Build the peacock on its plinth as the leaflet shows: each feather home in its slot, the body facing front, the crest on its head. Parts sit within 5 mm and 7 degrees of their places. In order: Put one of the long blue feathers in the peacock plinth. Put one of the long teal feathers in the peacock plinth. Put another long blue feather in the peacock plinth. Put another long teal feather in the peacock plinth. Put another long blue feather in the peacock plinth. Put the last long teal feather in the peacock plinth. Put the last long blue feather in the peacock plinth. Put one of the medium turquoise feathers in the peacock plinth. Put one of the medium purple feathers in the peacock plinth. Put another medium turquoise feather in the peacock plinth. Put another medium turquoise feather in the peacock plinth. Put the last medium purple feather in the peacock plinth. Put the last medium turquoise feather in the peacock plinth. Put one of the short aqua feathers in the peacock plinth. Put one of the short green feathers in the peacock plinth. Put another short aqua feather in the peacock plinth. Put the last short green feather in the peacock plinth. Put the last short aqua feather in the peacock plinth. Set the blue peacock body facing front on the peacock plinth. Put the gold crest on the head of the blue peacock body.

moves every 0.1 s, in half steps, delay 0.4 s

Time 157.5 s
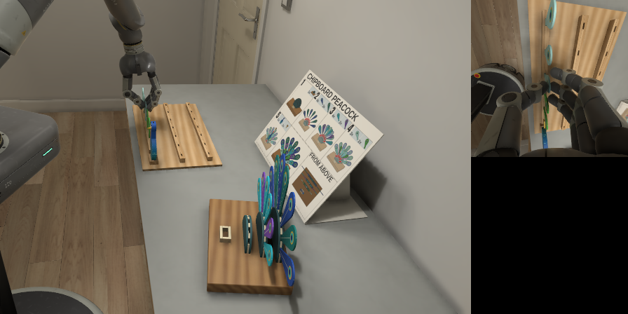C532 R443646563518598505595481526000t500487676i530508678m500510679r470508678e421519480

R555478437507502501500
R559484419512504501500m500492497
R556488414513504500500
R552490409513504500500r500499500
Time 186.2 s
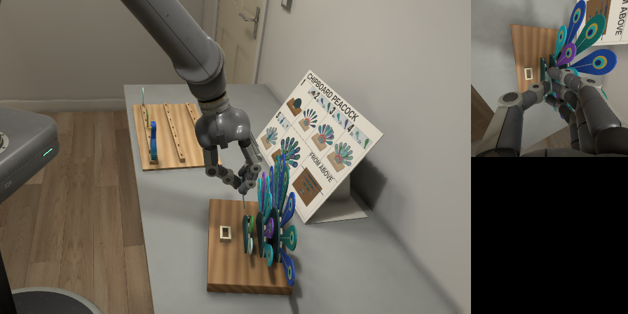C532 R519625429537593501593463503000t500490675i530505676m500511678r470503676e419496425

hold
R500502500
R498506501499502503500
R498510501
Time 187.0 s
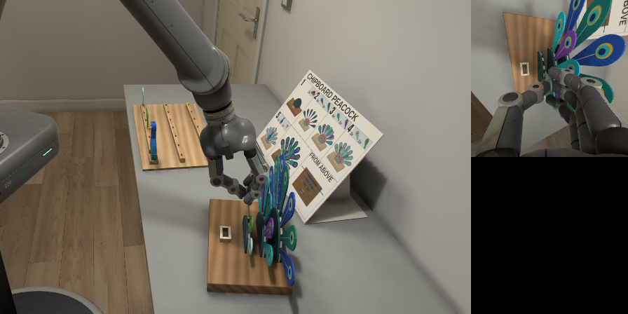C532 R521628427537593501593463502000t500490675i530505676m500511678r470503676e422497425

R501508502499500503500
R502504499500500500500
R504502500500500496500
R506502499500500491500
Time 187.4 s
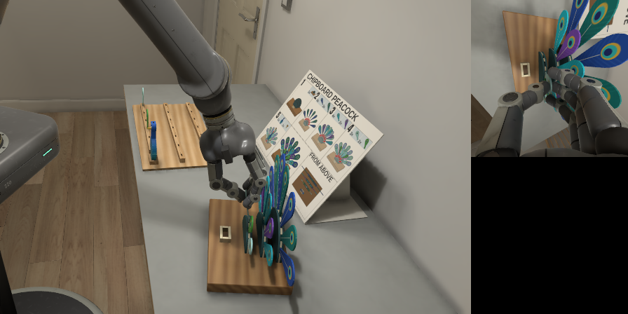C532 R521630427537593501593463502000t500490675i530505676m500511678r470503676e423498425

R507504501501500486500
R506504499501500484500
R504506498500500482500m500491496
R504508500500500482500
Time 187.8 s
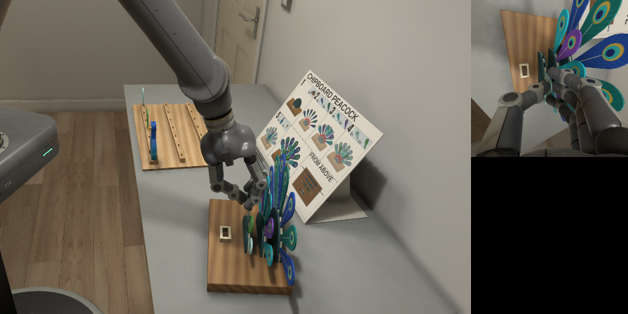C532 R522631427540592501592460502000t500490675i530505676m500511678r470503676e424498425

R504510500500500487500
R504510500500500491500
R503510501502500495500
R502508499
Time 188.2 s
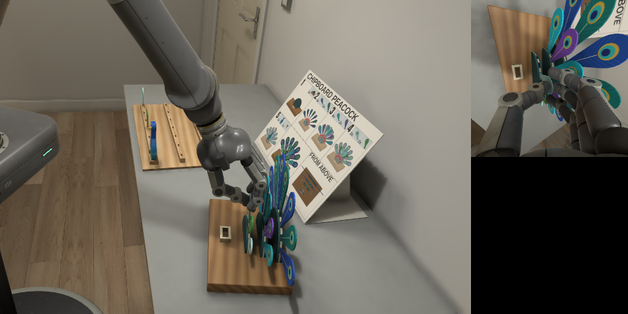C532 R523632427551586501586449502000t500490675i530505676m500512678r470503676e423498425

R502504499
hold
Rt500504499m500488496
hold
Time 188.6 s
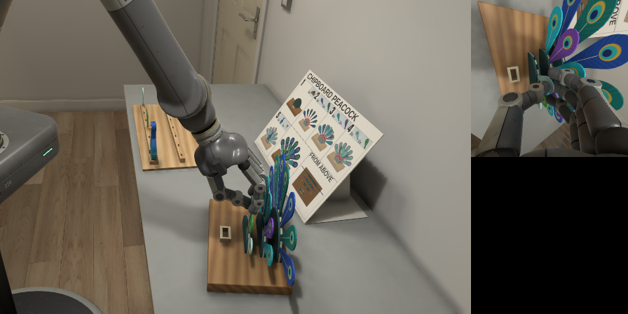C532 R524634427555584501584445502000t500490675i530505676m500513679r470503676e425499424

Rt500502499m500493497
Rt500501500m500500499
R497502499t500499500i500502500m500502500r500502500
Rt500497500i500503500m500503500r500503500
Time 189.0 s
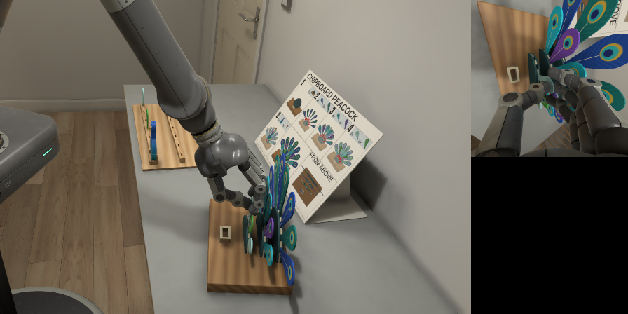C532 R524634427555584502584445502000t500490675i530505676m500512679r470503676e425499424

R497500499t500496500i500505500m500503499r500505500
Rt500494500i500507501m500504499r500509501
R497492499t500494500i500507501m500502499r500509501
R497480499t500496501m500500499r500508502
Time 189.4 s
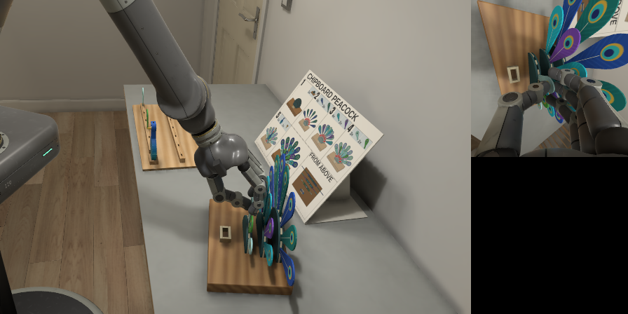C532 R524635427555584502584445502003t500489675i530507676m500515679r470504676e425499424

R489472510t500497501i500504501m500499500r500505501
R475474526498498501500m500499500
R465482541499498503500t500498500i500503501m500500501r500503500
R463492551500498504500
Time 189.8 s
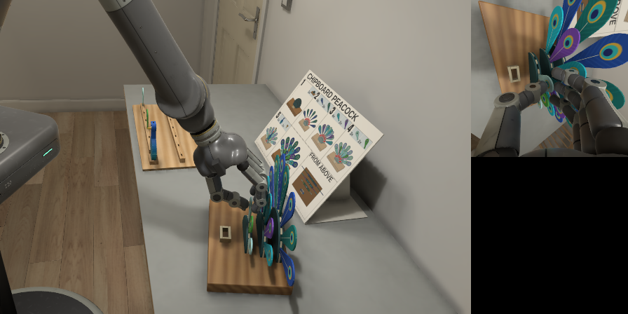C532 R523633427555584502584445502012t500483675i530514677m500518678r470513677e423498424

R463496554
R462498556497498504500m500500499
R461498559498498505500e471496535
R461500563499496507500e473496526
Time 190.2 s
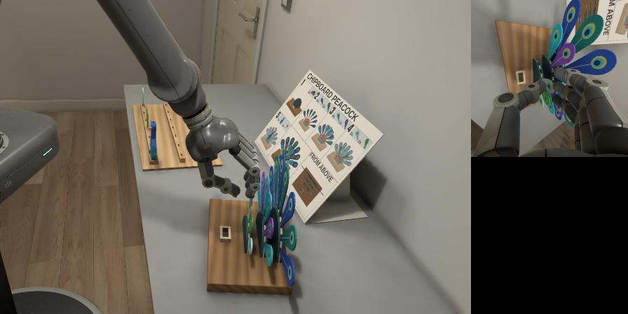C532 R517628435554584502584446503013t500481676i530517678m500518679r470517678e415495430

R458498567499496507500e472496524
R452498580499496507500e469496523
R446498587497494508500e469496523
R444498591498494510500
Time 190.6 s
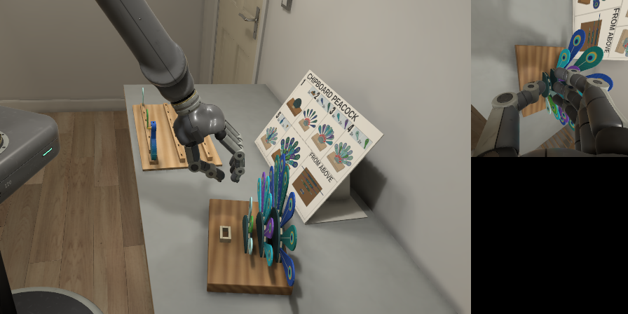C532 R508628448550586503586449505014t500480676i530517678m500517678r470518678e409494438

R445498592498494510500
R445498590498494510500
R445498590499494512500
R445500590499494512500
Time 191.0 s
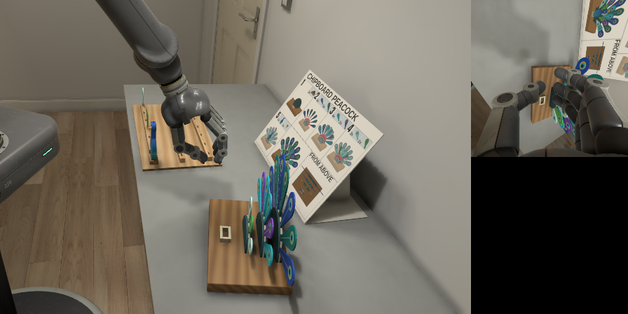C532 R496628467545589504589455509014t500480676i530517678m500517678r470518678e402493443

R446500591499492512500
R445502592499492512500
R444502591499494512500
R445502590498494510500
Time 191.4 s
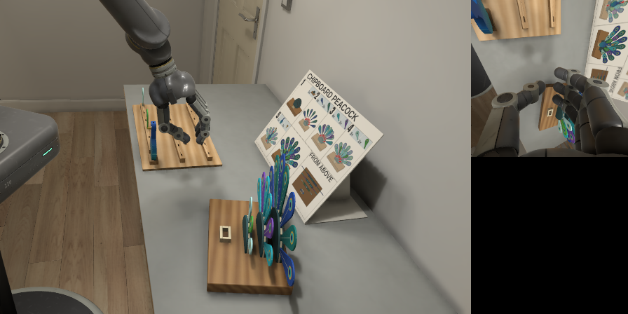C532 R484627487538592504591462514014t500480676i530517678m500517678r470518678e398494447

R446504591498494510500
R446506591498494510500
R445508590500494509500
R445512590500494509500
